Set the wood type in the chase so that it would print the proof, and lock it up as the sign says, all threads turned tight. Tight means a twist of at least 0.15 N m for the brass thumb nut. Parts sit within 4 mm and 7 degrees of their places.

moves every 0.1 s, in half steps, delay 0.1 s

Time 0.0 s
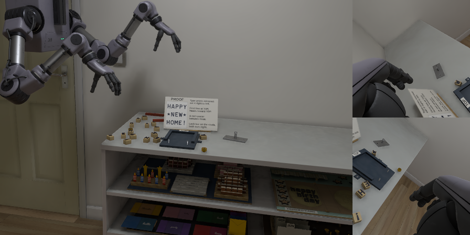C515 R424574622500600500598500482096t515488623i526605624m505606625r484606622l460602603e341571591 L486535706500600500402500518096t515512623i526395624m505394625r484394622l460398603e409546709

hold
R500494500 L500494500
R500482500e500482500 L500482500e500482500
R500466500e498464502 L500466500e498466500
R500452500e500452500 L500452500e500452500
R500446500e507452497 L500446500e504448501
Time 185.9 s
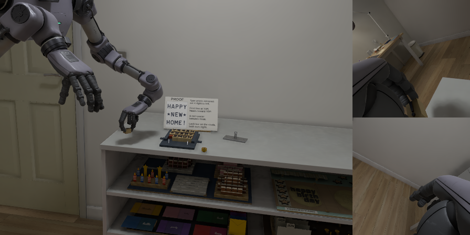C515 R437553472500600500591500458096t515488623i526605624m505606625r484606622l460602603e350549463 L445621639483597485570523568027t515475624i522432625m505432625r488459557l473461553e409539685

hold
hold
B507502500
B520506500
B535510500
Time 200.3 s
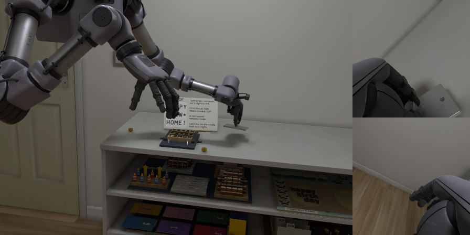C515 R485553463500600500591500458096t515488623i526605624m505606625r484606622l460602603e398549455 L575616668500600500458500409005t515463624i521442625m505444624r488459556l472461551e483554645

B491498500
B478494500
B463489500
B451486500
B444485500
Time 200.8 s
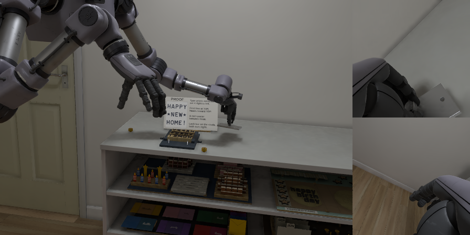C515 R475553465500600500591500458096t515488623i526605624m505606625r484606622l460602603e390550456 L564616670500600500458500409005t515462624i521441625m505444624r488457555l472460551e475554647

B443485500
B449486501
B460489501
B474493500
B488497500
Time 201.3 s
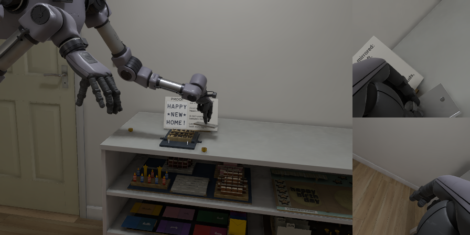C515 R448553470500600500591500458096t515488623i526605624m505606625r484606622l460602603e362549461 L537617675500600500458500409005t515462624i521441625m505444624r488457555l472460551e447554652

hold
hold
hold
hold
hold
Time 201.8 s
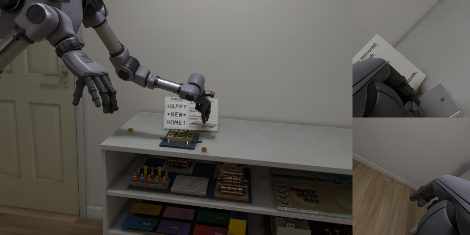C515 R447553470500600500591500458096t515488623i526605624m505606625r484606622l460602603e359549461 L536616675500600500458500409005t515462624i521441625m505444624r488457555l472460551e444554652

L493506491500498500500
L481516478500496500500
L465524458500492500500
L449522441500490500500
L435514423500486500500
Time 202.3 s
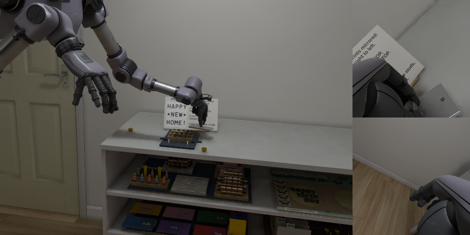C515 R447553470500600500591500458096t515488623i526605624m505606625r484606622l460602603e359549461 L531620669500600500462500408005t515462624i521441625m505444624r488457555l472460551e441556650

L426504414500484500500
L425498408500484500500
L425496410500484500500
L432498417498484502500
L442498432498486502500
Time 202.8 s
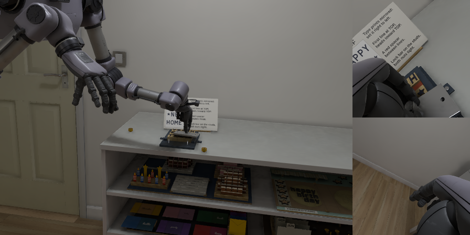C515 R447553470500600500591500458096t515488623i526605624m505606625r484606622l460602603e359550461 L512621646501600500475500403004t515462624i521441625m505444624r488457555l472460551e426565640

L460498450500490500500
L472498467500494500500
L490498487
L500496498
L502498500
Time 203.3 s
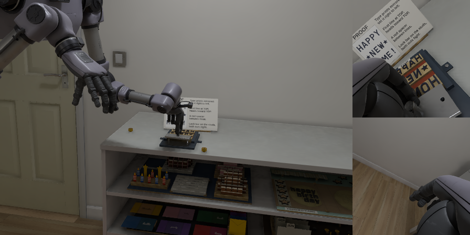C515 R447553470500600500591500458096t515488623i526605624m505606625r484606622l460602603e359549461 L504621637501600500482500402004t515462624i521441625m505444624r488457555l472460551e419568631

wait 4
L504496500
hold
hold
hold
L498506502506496497500
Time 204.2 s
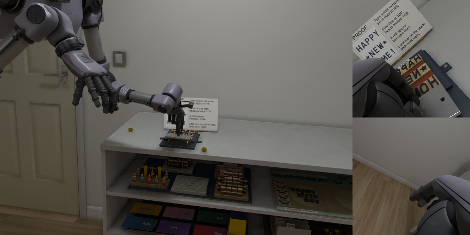C515 R447553470500600500591500458096t515488623i526605624m505606625r484606622l460602603e359549461 L504621637500600500481500402004t515462624i521441625m505444624r488457555l472460551e419568631

L498512502512494497500t502484494i499512496m500507497
L498512500508496497500
L500508502
L500506504
L500506500
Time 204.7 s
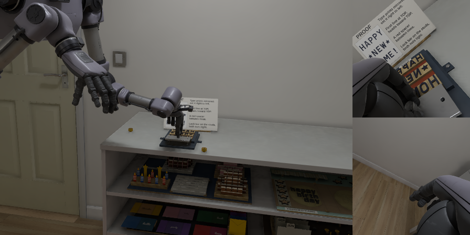C515 R447553470500600500591500458096t515488623i526605624m505606625r484606622l460602603e359549461 L504624637502600505484505401004t515462624i521442626m505445625r488457555l472460551e419568628

L500508500
L500512500
L500514500
L502512500
L500508500
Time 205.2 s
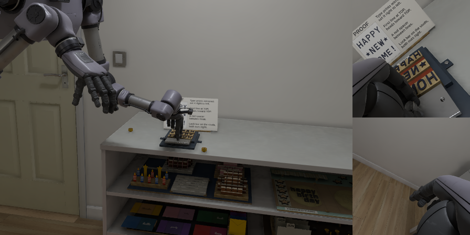C515 R447553470500600500591500458096t515488623i526605624m505606625r484606622l460602603e359549461 L504627637502600505484505401004t515462624i521442626m505445625r488457555l472460551e419568628

L500504500
hold
hold
hold
L502500502t501492498i500506498m500503499
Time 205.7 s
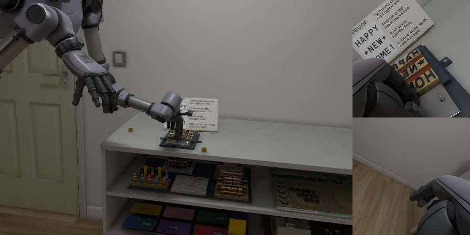C515 R447553470500600500591500458096t515488623i526605624m505606625r484606622l460602603e359549461 L504629637502600505484505401004t515463624i521442626m505445625r488457555l472460551e420568628

Lt500501500i500501500m500501500
L500500502i500499500m500499500
L496498502i500499500
L487488506500498500500t500500499i500499500m500498500
L473476511500496500500i500499500m500498500
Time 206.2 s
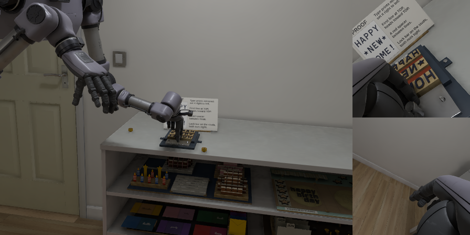C515 R447553470500600500591500458096t515488623i526605624m505606625r484606622l460602603e359549461 L504629638502600505484505401008t515465624i522440626m505444625r488457555l472460551e420568628

L448470524500492500500t500503500i500496500m500495500
L423472535498490502500t500502500i500499499m500497500r500502503l500501503
L405482549498488502500t500505500i500497499m500495500r500501505l501502505
L398494558498486502500t500507500i501495499m500493500r500501505l501502506
L395500566498484502500t500510500i501491500m500490500r500501506l500501505
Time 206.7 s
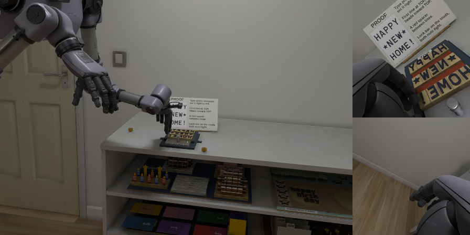C515 R447553470500600500591500458096t515488623i526605624m505606625r484606622l460602603e359549461 L488622645502600504491504400016t515469624i522437625m505439625r488458558l473461554e406567638

L399500570498486502500t500507501r500501505
L402500575498486500500r500501504l500500502
L407500581496486500500
L413500584496484502500
L418500590498484502500
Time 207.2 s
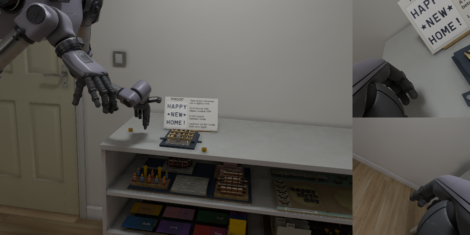C515 R447553470500600500591500458096t515488623i526605624m505606625r484606622l460602603e359549461 L462622663501600502505502400035t515478625i523428625m505429625r489460565l473462559e387554663

L427508587498486502500
L440518575498490502500
L460524553498492500500
L474524535
L490516515500498500500
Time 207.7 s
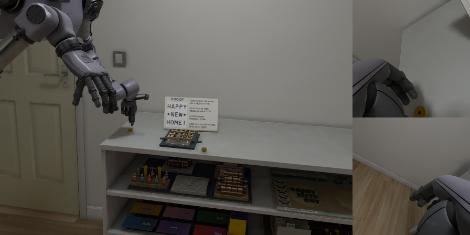C515 R447553470500600500591500458096t515488623i526605624m505606625r484606622l460602603e359549461 L444626684500600500516500401035t515478625i523428625m505429625r489460566l473462559e384534683

L496506504
L500500500
hold
hold
L502504500
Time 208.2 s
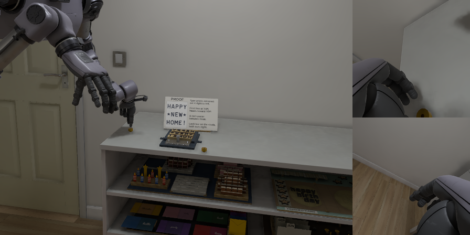C515 R447553470500600500591500458096t515488623i526605624m505606625r484606622l460602603e359549461 L443627686500600500517500401035t515478625i523428625m505429625r489460566l473462559e383533683

L502508500
L500516498
L500524498
L500526500
L500526500t500496500i500501500m500501500
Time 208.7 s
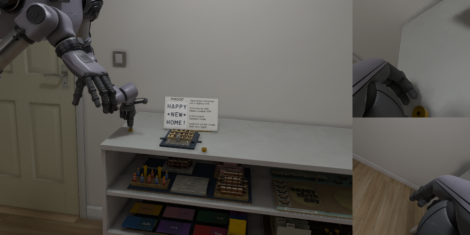C515 R447553470500600500591500458096t515488623i526605624m505606625r484606622l460602603e359549461 L443631686500600500517500401035t515478625i523428625m505429625r489460566l473462559e383537680

L500520500t500493499i500504500m500504500
L500512498i500504500
Lt500495500i500504500m500504500
Li500504500m500504500
L500500502t500497500i500504500m500504500
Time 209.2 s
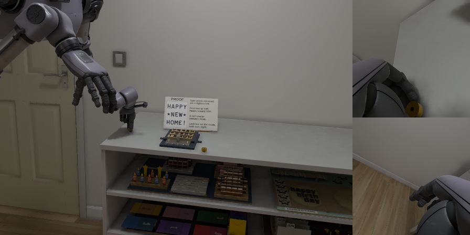C515 R447553470500600500591500458096t515488623i526605624m505606625r484606622l460602603e359549461 L443635686500600500517500401023t515471624i522433625m505433625r489460566l473462559e382540677

Lt500496500i500505500m500504500
Lt500501500i500502500m500504500
Lt501497500m500501500
L506498495t501491498i500503499m500502499r500500499l500500499
L515492486t502484495i500506498m500504498r500500497l500500497
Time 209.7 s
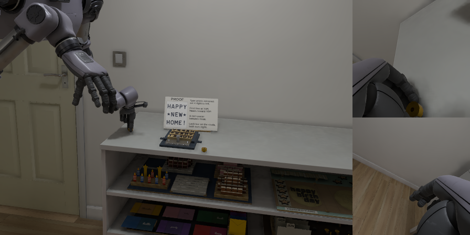C515 R447553470500600500591500458096t515488623i526605624m505606625r484606622l460602603e359549461 L443635686500600500517500401019t515470625i522436626m505437625r489460566l473462559e382540677

L533480468498502500500t501484495i499508498m500506497
L555464450500506500500t501485495i499510497m500508497r500500497l500500498
L573456433500508500500r500500497l500500498
L588454420500508500500l500500498
L595462413500510500500r500500497l500500498
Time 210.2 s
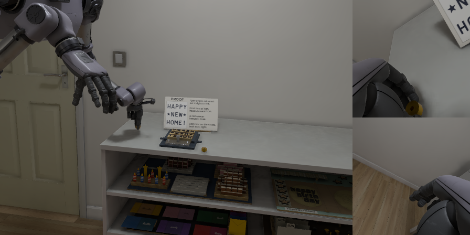C515 R447553470500600500591500458096t515488623i526605624m505606625r484606622l460602603e359550461 L456627674500600500513500401016t514468624i522436625m505437625r489460561l473462555e386545673

L599474410500510500500
L595486413500510500500t502485495r500499497l500499498
L595494413500510500500
L591504415500510500500
L580514427500508500500r500499499l500499499
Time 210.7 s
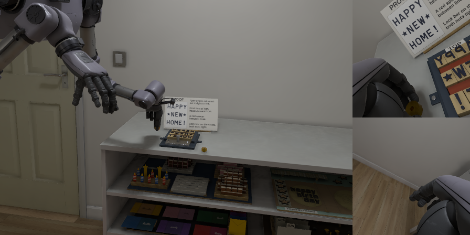C515 R447553470500600500591500458096t515488623i526605624m505606625r484606622l460602603e359550461 L481622651499600500504500400016t514468624i522436625m505437625r488459557l473461552e402563650

L562522443500506500500
L542522461500504498500
L520518480
L507510493
L502502500
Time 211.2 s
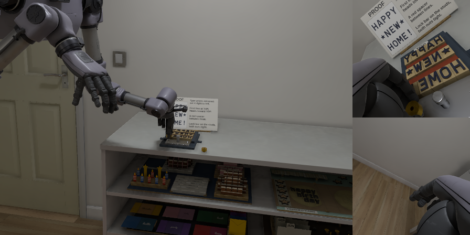C515 R447553470500600500591500458096t515488623i526605624m505606625r484606622l460602603e359550461 L493627639499600500500500400016t514468624i522436625m505437625r488458556l472461552e414568632

hold
hold
L498502500500502500500
L498504500
L498506500
L500506500
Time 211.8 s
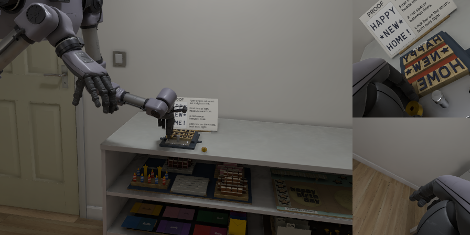C515 R447553470500600500591500458096t515488623i526605624m505606625r484606622l460602603e359549461 L493627640500600500499500400016t514468624i522436625m505437625r488458556l472461552e414568632

L500508500
L500506500
L500504500
L500504500
hold
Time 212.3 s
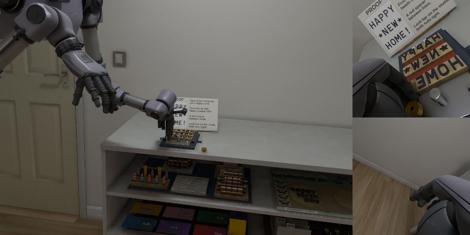C515 R447553470500600500591500458096t515488623i526605624m505606625r484606622l460602603e359549461 L493629639500600500499500400016t514468624i522436625m505438625r488458556l472461552e414568632

hold
hold
L500500500500514498500
L500500500500532498500
L500500500500560500500
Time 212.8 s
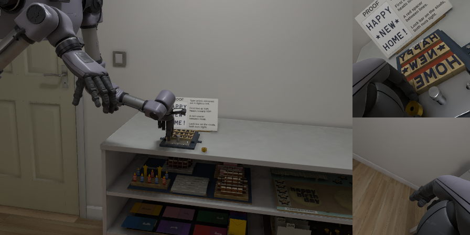C515 R447553470500600500591500458096t515488623i526605624m505606625r484606622l460602603e359549461 L493629639500600500492500400016t514468624i522436625m505438625r488458556l472461552e413568632

L500500500500580500500
L500498500500570500500
L500498500500548500500t502488497i499507498m500505498r500499500l500499499
L500500498500524500500t500496499i500502499m500502499r500499500l500500499
L498498496t499500500i500499500m500499500r500501500l500501500
